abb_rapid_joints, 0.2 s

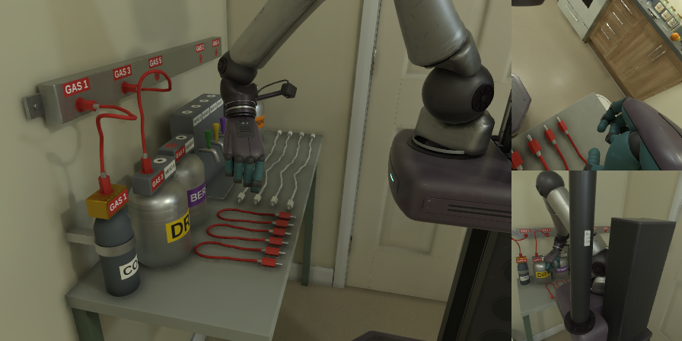R joints -38 40 -44 108 -121 -74 27, 421 106 163, 6 -7 -100, -41 91 -9, 14, tips 17 27 106, 17 67 108, 7 44 74, -10 40 66, -22 39 60. Torso joints 697. Base. Camera 239 761 508, 23 -88 -41, -97 -26 0
MoveAbsJ [-37.6,40.5,-44.1,108.3,-120.8,-73.5,27.4], vmax, fine, tool0;
g_MoveTo 13.7;
Set_thumb [17.1,26.7,106.1];
Set_index [17.2,67.3,107.9];
Set_middle [6.7,43.6,73.8];
Set_ring [-9.6,40.1,65.9];
Set_little [-21.5,38.6,59.9];
Set_torso [697.5];
Set_base [0.0,0.0,0.0];

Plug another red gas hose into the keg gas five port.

MoveAbsJ [-34.8,49.0,-39.9,107.4,-113.4,-73.3,33.7], vmax, fine, tool0;
g_MoveTo 14.4;
Set_thumb [17.1,26.6,106.1];
Set_index [17.0,67.6,108.0];
Set_middle [6.7,43.6,73.9];
Set_ring [-9.7,40.2,65.5];
Set_little [-21.3,38.6,59.9];
Set_base [-0.1,-0.1,0.0];
